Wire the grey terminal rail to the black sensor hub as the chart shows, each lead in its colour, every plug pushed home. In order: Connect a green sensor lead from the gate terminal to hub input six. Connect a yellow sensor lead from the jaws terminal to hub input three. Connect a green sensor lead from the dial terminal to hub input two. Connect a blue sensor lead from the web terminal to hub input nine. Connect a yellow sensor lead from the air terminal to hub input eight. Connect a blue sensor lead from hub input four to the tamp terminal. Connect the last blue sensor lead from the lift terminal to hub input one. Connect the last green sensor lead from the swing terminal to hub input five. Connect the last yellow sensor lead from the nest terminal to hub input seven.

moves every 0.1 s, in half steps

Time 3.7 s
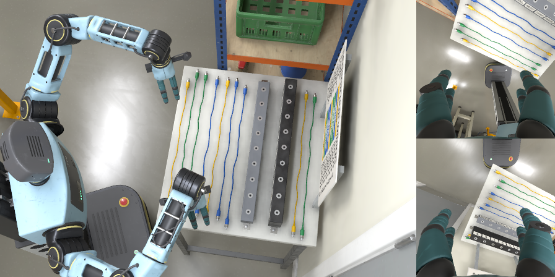C570 R471881337500600500472500596112t519434631i519566631m481566631r481434631e432840273 L449876435500600500528500404112t519566631i519434631m481434631r481566631e377836458

R497500500 L497498500
hold
R497498500
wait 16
R497494500 L497496500
R497482500e501484502 L497484500e503484498
R497466500e501466502 L497466500e503466498
R497450500e501452502 L497448500e503452498
R496438498e501448504 L496438498e505448496
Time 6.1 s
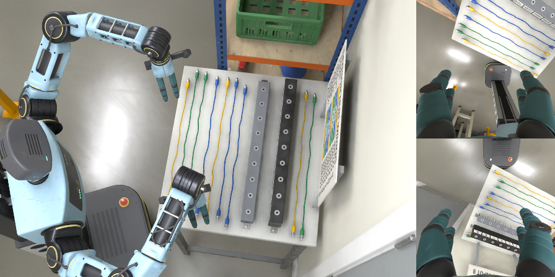C570 R471875337500600500472500596112t519434631i519566631m481566631r481434631e432835273 L449871435500600500528500404112t519566631i519434631m481434631r481566631e377831458

R499442498e501450504 L498442497e505450496
R499446498e502452503 L499446498e505452496
R499452498e502452503 L497450500e504452499
R497450500e501452502 L497450500e503452500
R497452500e501452502 L497452500e503452500
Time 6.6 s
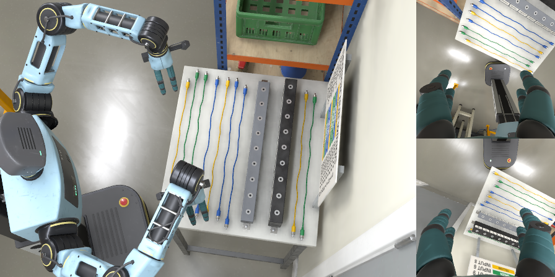C570 R471863337500600500472500596112t519434631i519566631m481566631r481434631e432824273 L449859435500600500528500404112t519566631i519434631m481434631r481566631e377819458

R497456500e503454500 L497458500e503454500
R497470500e503462500 L497470500e501460502
hold
hold
hold
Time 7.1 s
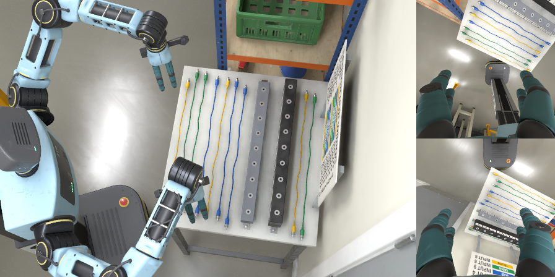C570 R471857337500600500472500596112t519434631i519566631m481566631r481434631e432817272 L449853435500600500528500404112t519566631i519434631m481434631r481566631e377812458

hold
hold
hold
R497502502
R497512510e510510507
R495530521500502500500e524524512
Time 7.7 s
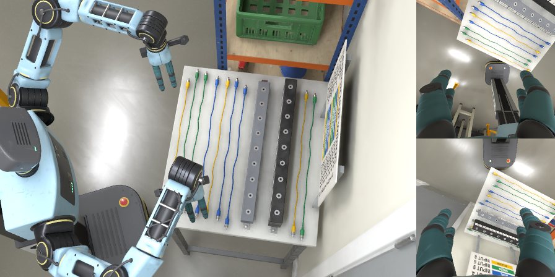C570 R471858338500600500472500596112t519434631i519566631m481566631r481434631e433817273 L449853435500600500528500404112t519566631i519434631m481434631r481566631e377812458

R491548536500504500500e535542517
R488564548501506502500e544560523
R484578559505508504500e549578526
R478584565510512503500e548594525
R475584568517518503500e544610523
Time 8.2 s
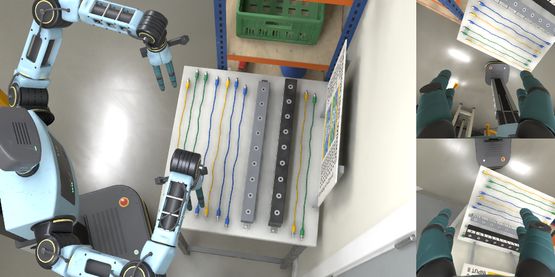C570 R468875351498600503479497598112t519434631i519566631m481566631r481434631e442831278 L449853435500600500528500404112t519566631i519434631m481434631r481566631e377812458

R471580566521524505500e535618521
R472574560525528507500e525624517
R478566551526532508500e511620509 Le503498498
R482554540527534510500e501612504
R488544528524534510500e493598500
